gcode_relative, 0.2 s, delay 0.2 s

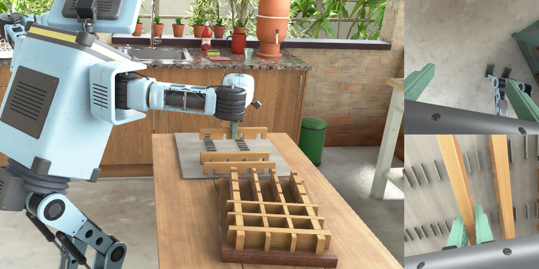R 493 -386 104, 0 0 -100, -68 -73 -1, 12. L 409 438 240, 0 0 -100, 0 -100 0, 110. Base. Camera -777 -1239 706, 73 58 -37, 64 -77 5

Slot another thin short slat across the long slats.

T1 G91 G1 X-29.8 Y-38.4 Z0.6 A-0.3 B0.2 C-1.2 S0.0
